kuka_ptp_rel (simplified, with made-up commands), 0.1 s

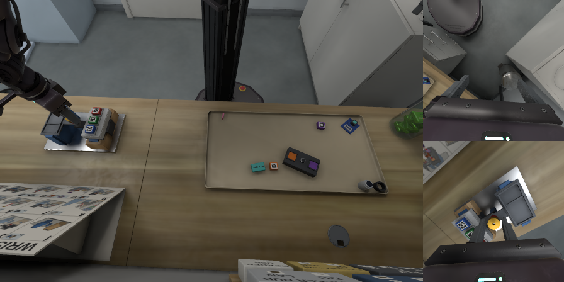R joints 41 117 -117 81 -19 29 -43, 5 -705 854, 0 0 -100, -93 -37 0, 36. L joints -30 116 12 108 -63 15 121, 410 421 975, 0 0 -100, 0 100 0, 110. Torso joints 770. Base. Camera 512 -553 1353, -33 26 -91, 61 79 0

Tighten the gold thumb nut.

R: PTP_REL {A1 -3.50, A2 -0.47, A3 0.91, A4 0.47, A5 3.08, A6 -0.06, A7 -8.99}
R: GRIP(35.0)
